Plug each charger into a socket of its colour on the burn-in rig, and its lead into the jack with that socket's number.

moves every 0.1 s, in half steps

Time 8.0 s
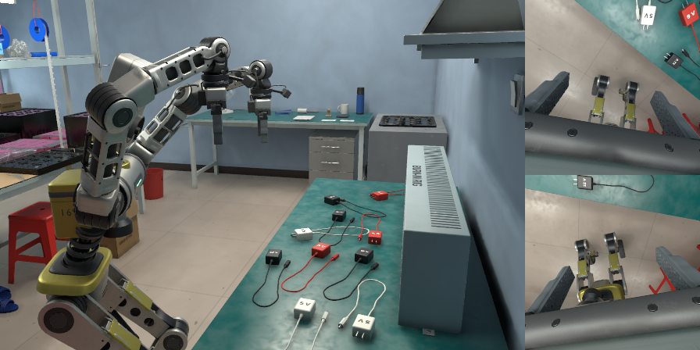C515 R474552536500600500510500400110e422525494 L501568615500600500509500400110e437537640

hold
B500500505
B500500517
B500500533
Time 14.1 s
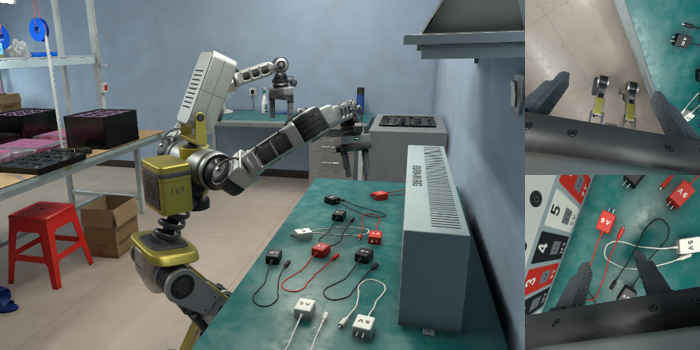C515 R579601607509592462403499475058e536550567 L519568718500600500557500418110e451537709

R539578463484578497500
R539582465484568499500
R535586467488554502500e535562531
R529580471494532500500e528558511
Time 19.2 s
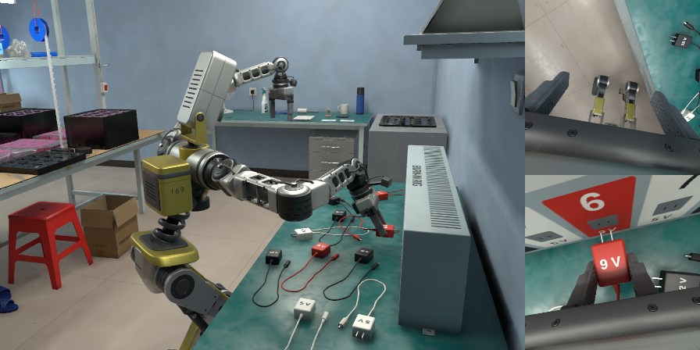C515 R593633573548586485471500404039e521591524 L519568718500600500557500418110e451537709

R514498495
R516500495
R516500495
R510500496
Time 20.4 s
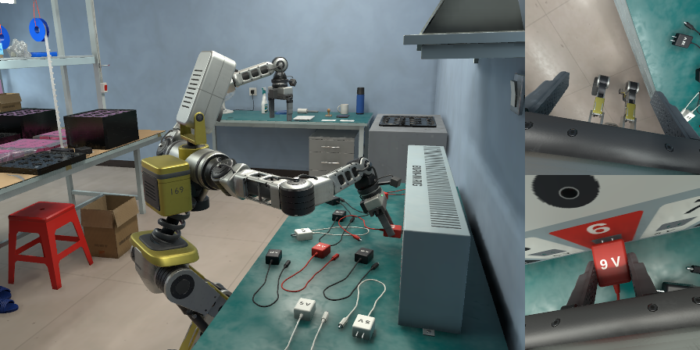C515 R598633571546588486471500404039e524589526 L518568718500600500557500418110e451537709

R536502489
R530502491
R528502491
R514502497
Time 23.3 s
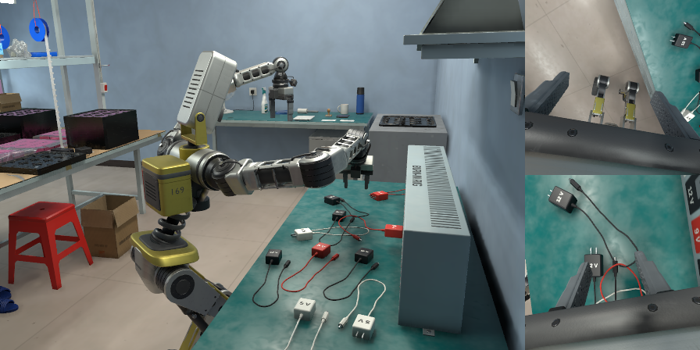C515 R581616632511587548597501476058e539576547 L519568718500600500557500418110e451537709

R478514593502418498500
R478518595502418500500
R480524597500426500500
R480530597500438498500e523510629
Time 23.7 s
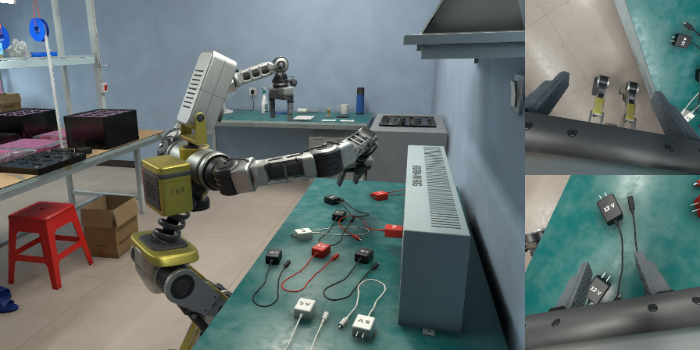C515 R576620656478587545591501542058e548577571 L519568718500600500557500418110e451537709

R483536587502458498500e510510606
R487540572502482498500e505516578
R490542552500496498500
R493540534
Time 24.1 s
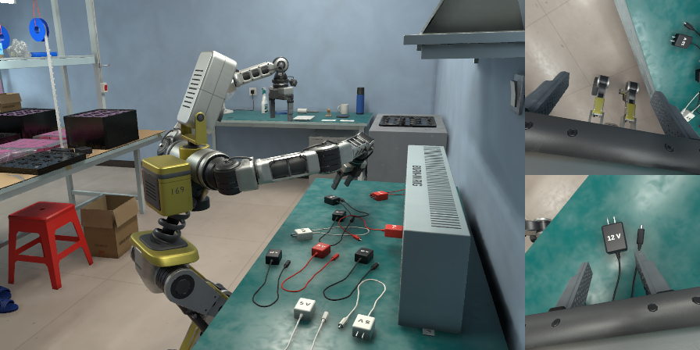C515 R573628672470587540580500559058e549580590 L519568718500600500557500418110e451537709

R495528518
R498512508
hold
hold
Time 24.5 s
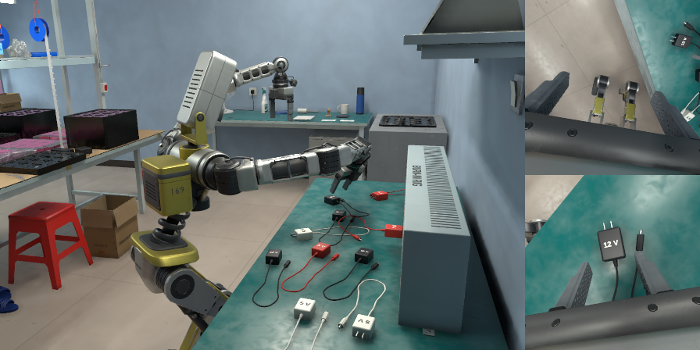C515 R572632674471587540581500559058e550582591 L519568718500600500557500418110e451537709

hold
R496518506
R487536516
R483544521
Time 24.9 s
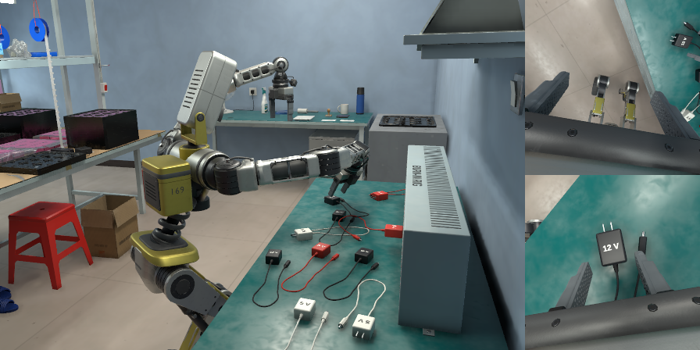C515 R570637677471587540581500559058e550584592 L519568718500600500557500418110e451537709

R485542521
R487536518
R489530514
R494518510
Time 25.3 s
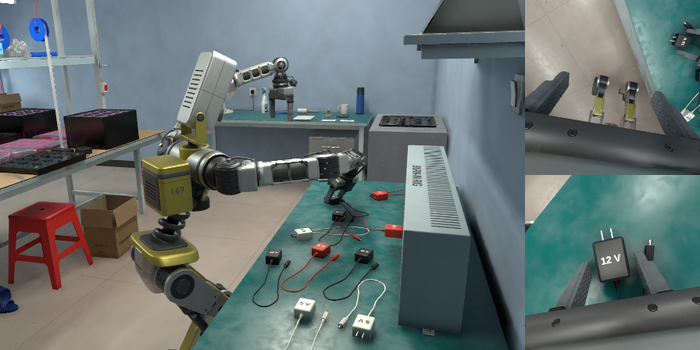C515 R568644680471587540581500559058e550588595 L519568718500600500557500418110e451537709

R496510506500500500460
R500504502500500500460
R500500500500500500460
R500500500500500500490
R500500500500500500490
R500500500500500500490
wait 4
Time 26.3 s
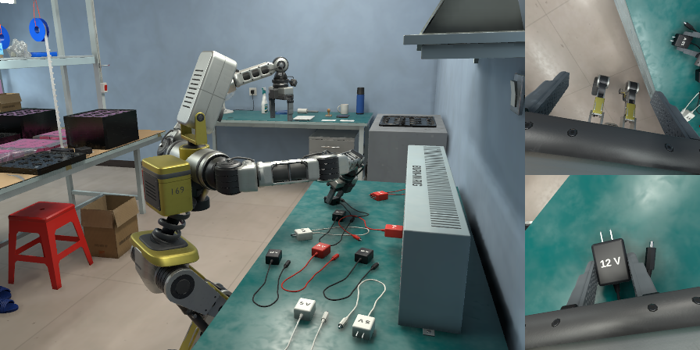C515 R567645681471587540581500559039e549588595 L519568718500600500557500418110e451537709

R506480490e500482494
R513458478500504500500
R523440463500528500500
R530436449500554502500
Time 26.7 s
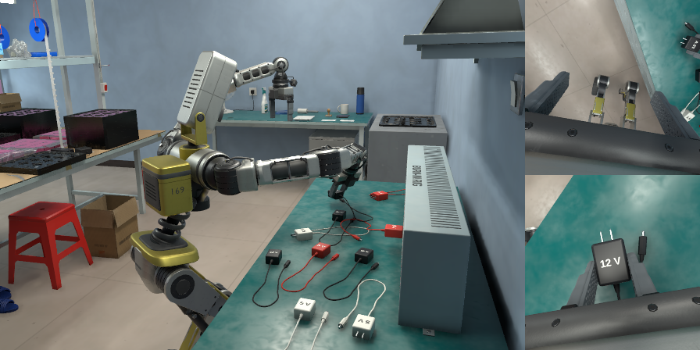C515 R571636675477587544589500547039e550583590 L519568718500600500557500418110e451537709

R534442441500572500500e494452404
R534456439500580500500e485448411
R532466441500582502500
R532472441500582502500
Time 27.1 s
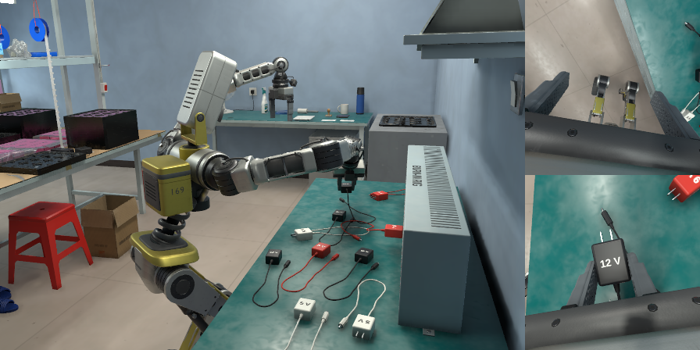C515 R578627663502587550600500497039e547573570 L519568718500600500557500418110e451537709

R532478441498582502500
R530484439498584502500
R528488439500584500500
R530490435500584500500e489488478
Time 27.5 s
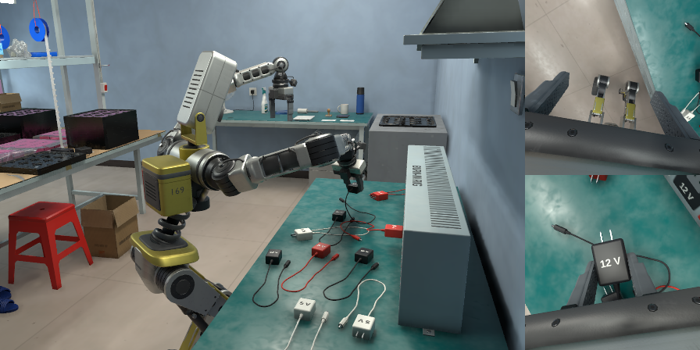C515 R585623648534587537574500433039e543566561 L519568718500600500557500418110e451537709

R531494433500584502500e497504486
R529498431500584502500e500506494
R529504429500584500500e500498502
R531508425498584500500
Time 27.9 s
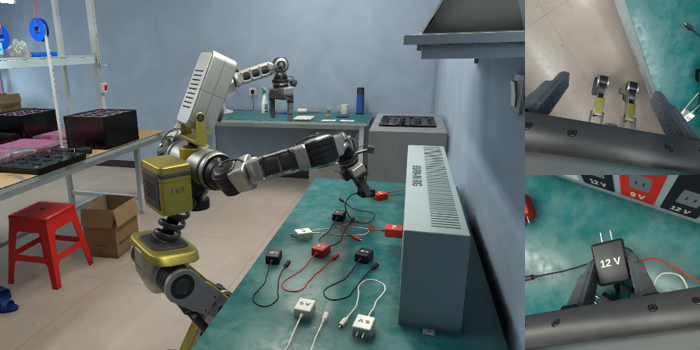C515 R591623635547587514528500404039e542567559 L519568718500600500557500418110e451537709

R535516417498582500500e506512504
R537524415500576500500
R539532425500554500500
R538534443500528500500
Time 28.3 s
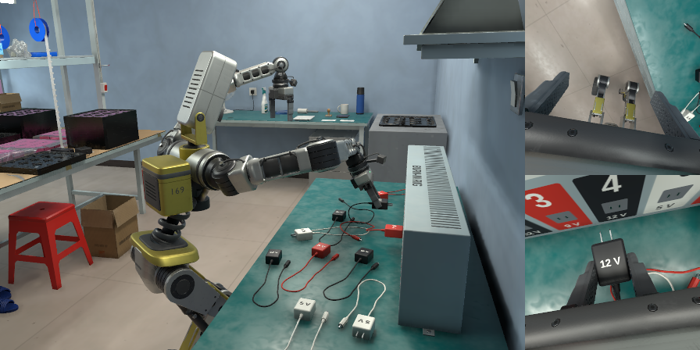C515 R600629616547587486473499404039e543570559 L519568718500600500557500418110e451537709

R533532461
R527526477500502498500
R516514491
R506504498
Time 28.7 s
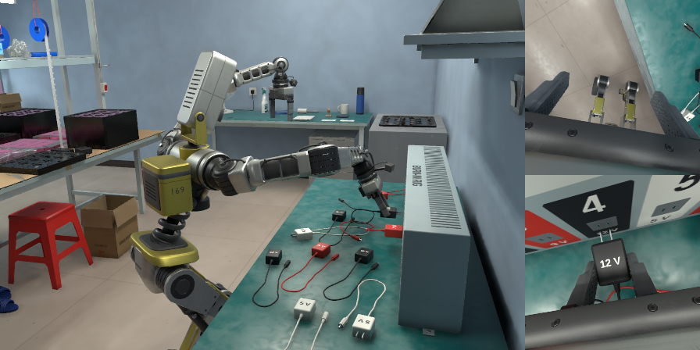C515 R605633612548587485471500404039e544573558 L519568718500600500557500418110e451537709

hold
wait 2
R506500500
R512500498
R516500497
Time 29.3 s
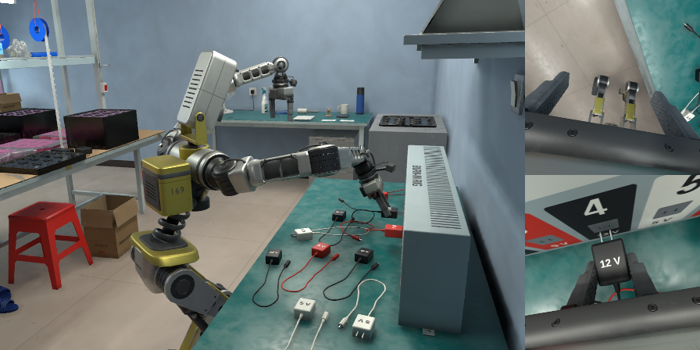C515 R606633611548587485471500404039e544573558 L519568718500600500557500418110e451537709

R516498497
R516498497
R520500495
R524500495
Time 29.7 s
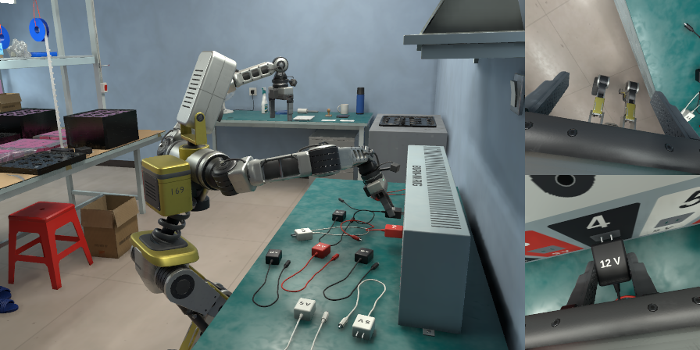C515 R609633611547587485470500404039e544573559 L519568718500600500557500418110e451537709

R524500495
R530502493
R532502491
R530502491
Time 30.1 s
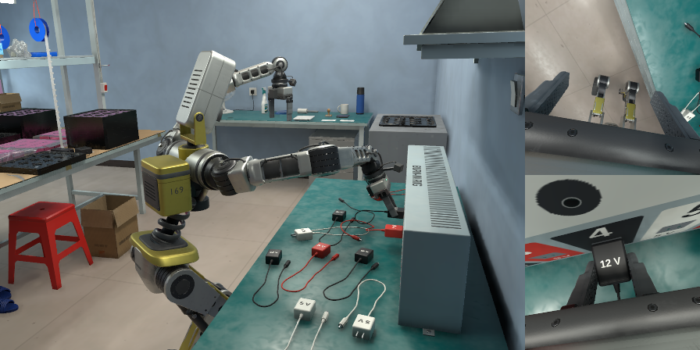C515 R611633610546588485470499405039e545574560 L518568718500600500557500418110e451537709

R526502493
R512502496
R500502502
R496502502
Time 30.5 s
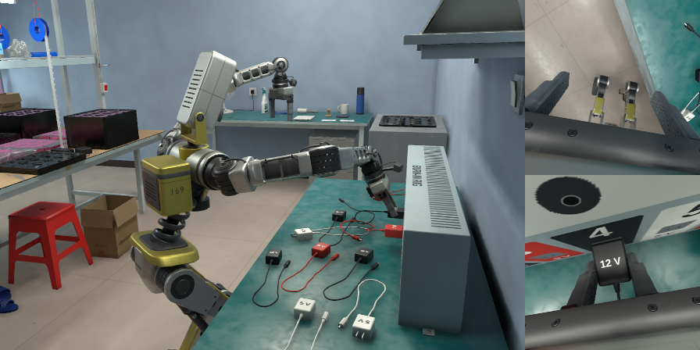C515 R611633610547587485470499404039e545574559 L519568718500600500557500418110e451537709

hold
hold
R498500502500500502515
hold
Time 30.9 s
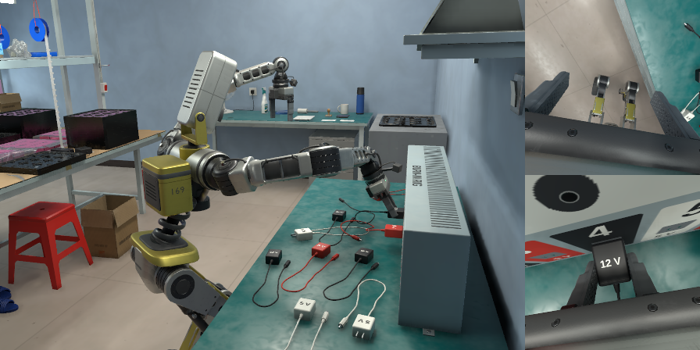C515 R611633610548586485471500404039e545574559 L519568718500600500557500418110e451537709

hold
hold
R496496500
R486478503500498500500
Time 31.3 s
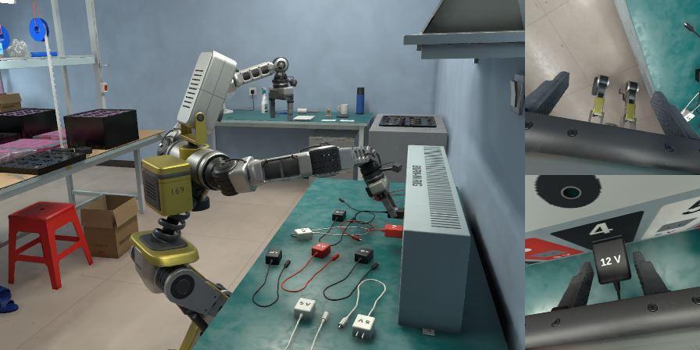C515 R610633610547587485471500404054e544574559 L519568718500600500557500418110e451537709

R472456509500490498500
R453440518500464498500
R437434524500436498504
R425444525500420496500
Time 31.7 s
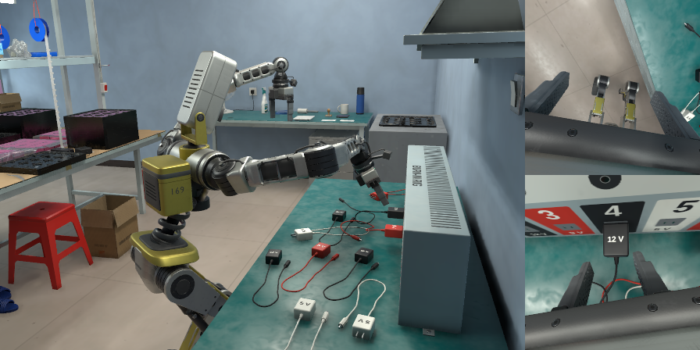C515 R600621614551586498496500400056e540572550 L519568718500600500557500418110e451537709

R419462527502414494500e461520426
R413482529502412496500
R409500529502412496500
R407518531504412496500
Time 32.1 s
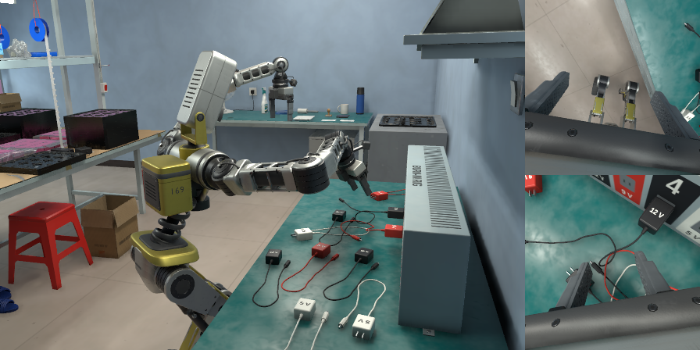C515 R582616620545584531558500418058e532579535 L519568718500600500557500418110e451537709

R409536531504414498500
R425552529504434498500
R447562528504456500500
R471558523502478500500
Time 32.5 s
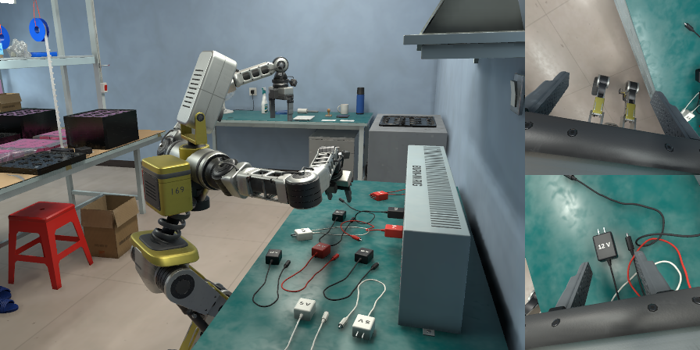C515 R565626626525582552590500456058e528586530 L519568718500600500557500418110e451537709

R489546518500492500500
R498526510
hold
hold
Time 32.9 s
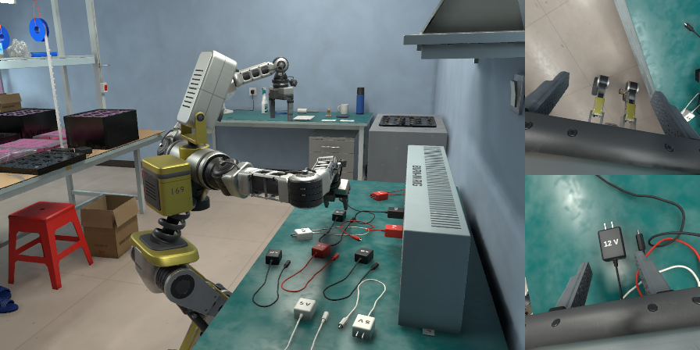C515 R564633629523582553592500460058e529586531 L519568718500600500557500418110e451537709

hold
R506516510
R511534522500502500500
R511542526e523482529
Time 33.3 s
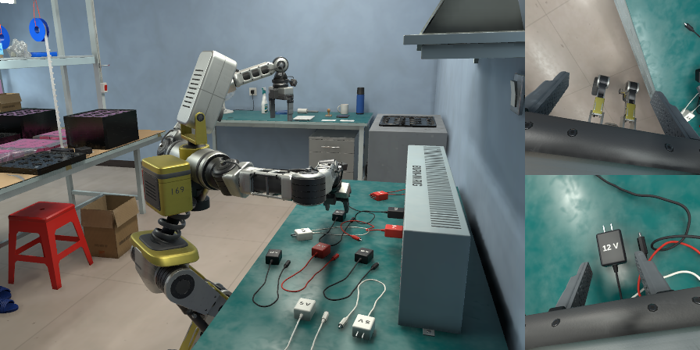C515 R565636631523582552591500459058e531585533 L519568718500600500557500418110e451537709

R511540526e523484529
R511534522e521498527
R509530518e517508521
R506518512
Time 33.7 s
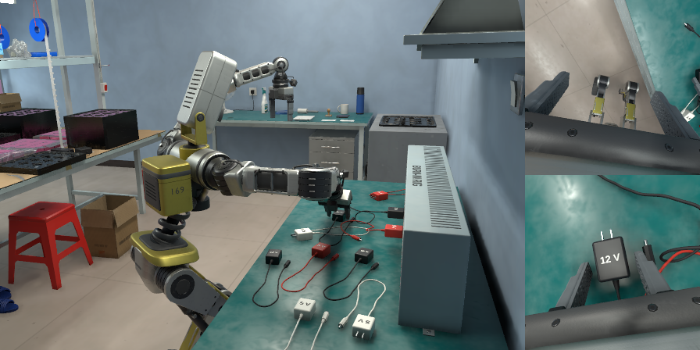C515 R568644636523582552591500459058e536584539 L519568718500600500557500418110e451537709

R502508506500500500460
R500502502500500500460
R500500500500500500460
R500500500500500500490
R500500500500500500490
R500500500500500500490
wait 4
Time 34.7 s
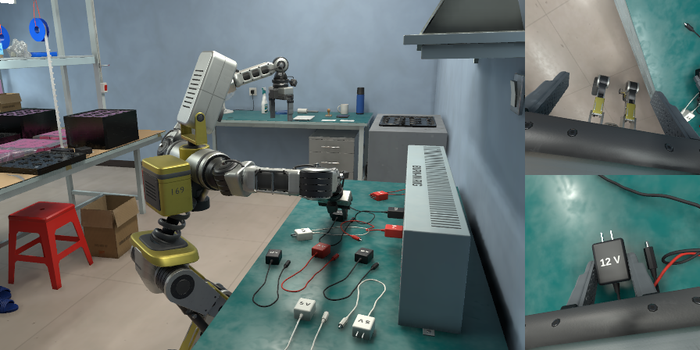C515 R568645637523582552591500459039e536584540 L519568718500600500557500418110e451537709

R500478492
R502454488500504500500
R518434493500524500500
R538426503500546500500
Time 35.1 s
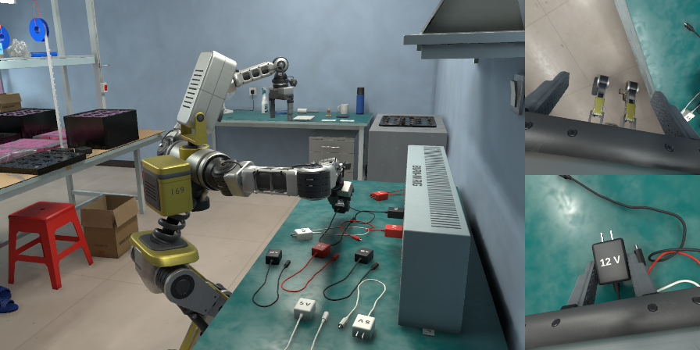C515 R571634635530582549585500448039e535583538 L519568718500600500557500418110e451537709

R557432518500564500500
R571444527498574500500e537446577
R577460533498580500500e540448600
R577476533500582500500e536456611
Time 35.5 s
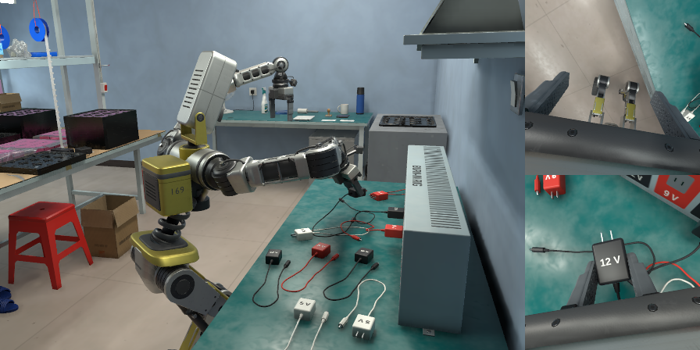C515 R586623641551583525545500410039e542573554 L519568718500600500557500418110e451537709

R577490533500580498500e530468619
R579500533500578498500e521482627
R579514533500574500500e515502631
R577526531500566500500e507518628
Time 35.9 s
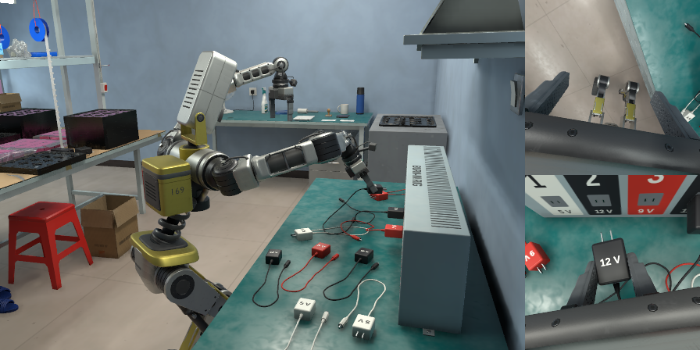C515 R603624649556583493489499401039e547569581 L519568718500600500557500418110e451537709

R569534523500548498500e502530606
R562538514500528498500e497536574
R550536504
R536530499502502500500
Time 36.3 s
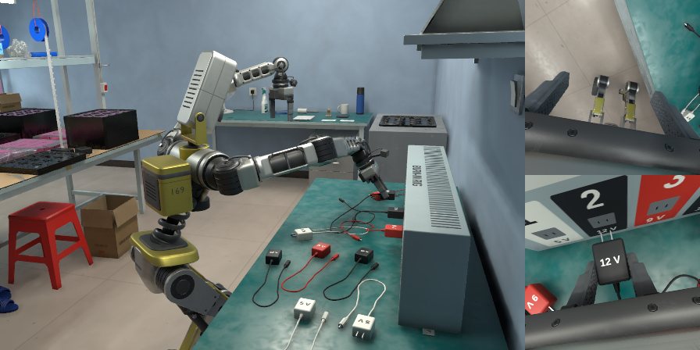C515 R614631651554582483470499404039e547576599 L519568718500600500557500418110e451537709

R520518497
hold
hold
hold
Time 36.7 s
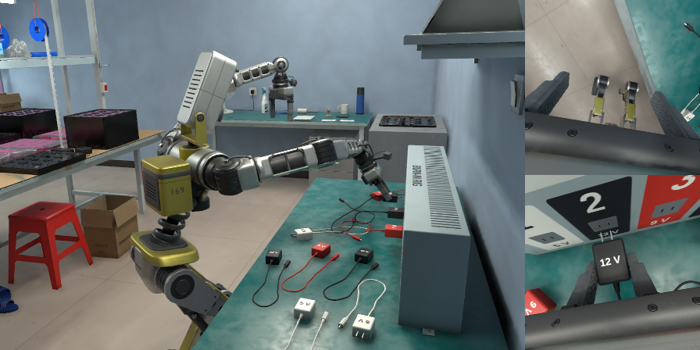C515 R616633651554582484471500404039e547578600 L519568718500600500557500418110e451537709

hold
hold
hold
R508500500
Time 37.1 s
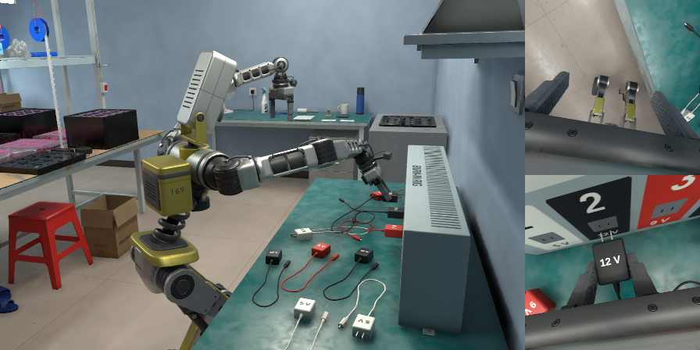C515 R617633651554582483471500404039e547578600 L519568718500600500557500418110e451537709

R514500499
R516500497
R516500497
R516500497
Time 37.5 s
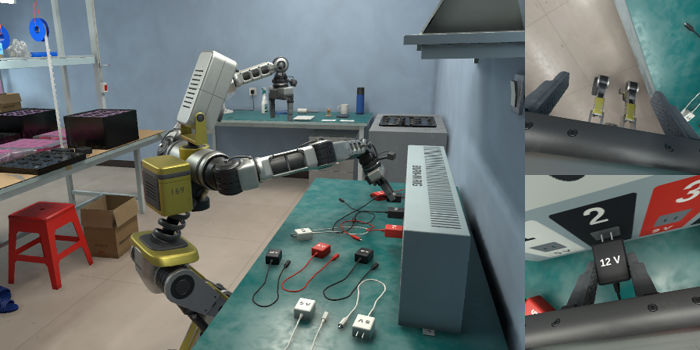C515 R620633650554582483470500404039e547579602 L519568718500600500557500418110e451537709

R520500495
R526500493
R526502493
R532502491
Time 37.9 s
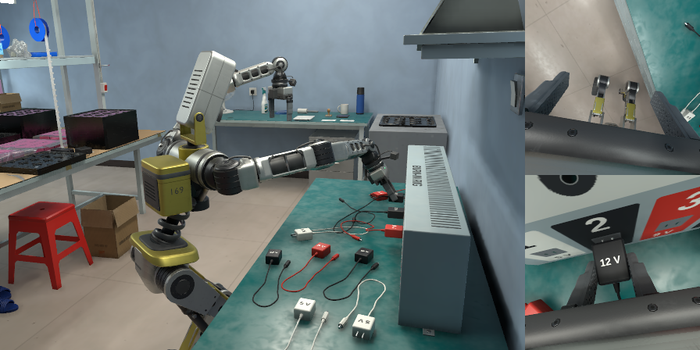C515 R622633650552584483470499405039e547581604 L518568718500600500557500418110e451537709

R538502489
R536502489
R530502491
R514502495
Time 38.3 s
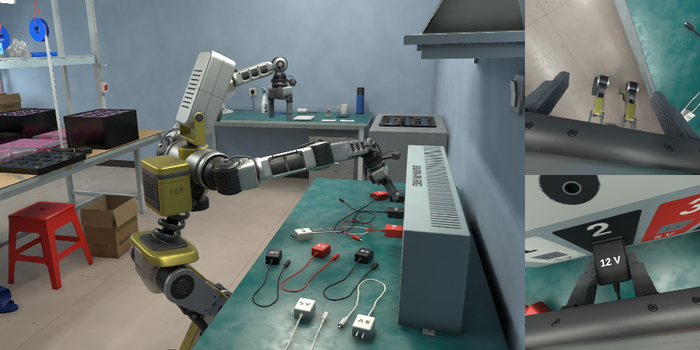C515 R623633649552584483470500405039e546581605 L518568718500600500557500418110e451537709

R500502500
R498502500498498494500
R498500502
hold
hold
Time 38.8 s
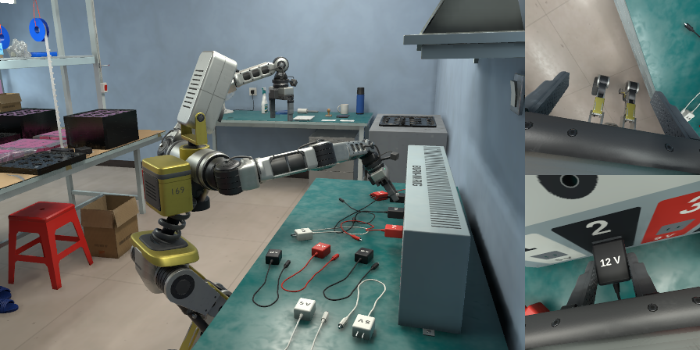C515 R623633649555582483470500404039e547580603 L519568718500600500557500418110e451537709

R498500500500500500515
hold
hold
hold
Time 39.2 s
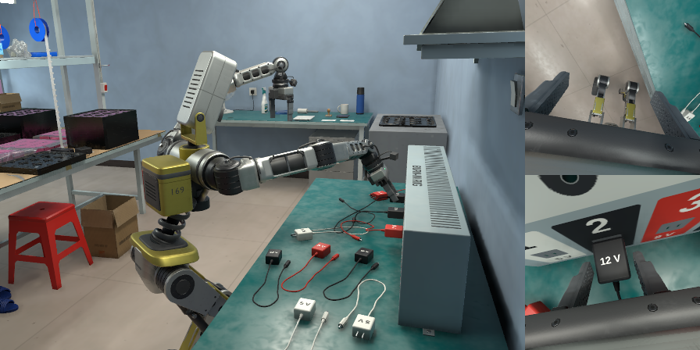C515 R622633649555582483470500404054e547580603 L519568718500600500557500418110e451537709

R492490502
R480472505500498500500
R462452507500490502500e499458466
R444438506500476502500e500446442
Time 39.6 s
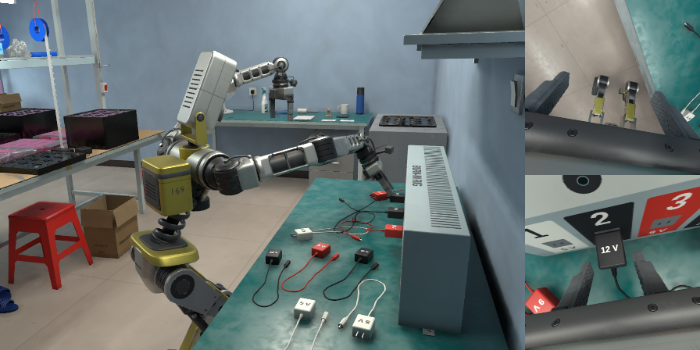C515 R618627650555582485474500404054e547576599 L519568718500600500557500418110e451537709

R430434503500462502500e497446418
R418438497500450502500e496458404
R412442491500442504500e490468396
R409448485500438504500e486480395
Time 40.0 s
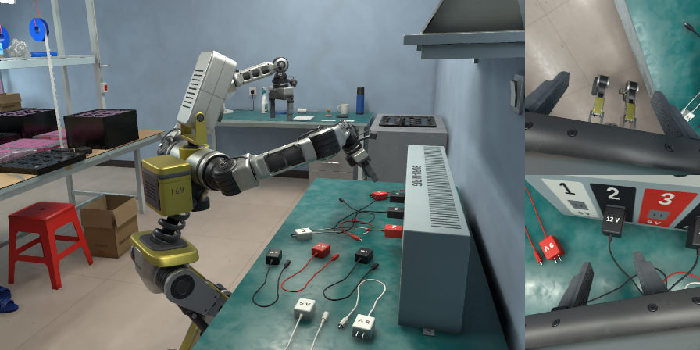C515 R598612649556583508515500401054e546566579 L519568718500600500557500418110e451537709

R407456480500440504500e482490401
R405460478500442504500
R407462476500452504500
R413466475500464502500
